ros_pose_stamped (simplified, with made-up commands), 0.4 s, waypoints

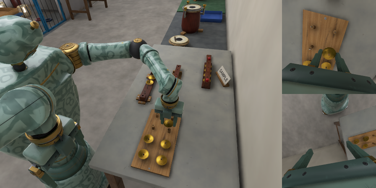R 410 -183 272, 0 0 -100, 0 100 0, 110. L 586 185 68, 0 1 -100, 100 6 0, 43. Base. Camera 706 -316 713, -32 66 -68, 92 37 -7
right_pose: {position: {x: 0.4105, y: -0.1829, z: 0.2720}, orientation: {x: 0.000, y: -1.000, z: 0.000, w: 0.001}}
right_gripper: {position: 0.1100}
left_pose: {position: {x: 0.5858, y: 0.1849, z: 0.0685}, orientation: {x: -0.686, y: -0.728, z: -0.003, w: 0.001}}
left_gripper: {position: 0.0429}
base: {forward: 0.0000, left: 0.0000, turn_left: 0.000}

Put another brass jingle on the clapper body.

right_pose: {position: {x: 0.4104, y: -0.1822, z: 0.2721}, orientation: {x: 0.000, y: -1.000, z: 0.000, w: 0.000}}
left_pose: {position: {x: 0.5376, y: 0.2565, z: 0.0886}, orientation: {x: -0.686, y: -0.728, z: -0.002, w: 0.002}}
left_gripper: {position: 0.0330}
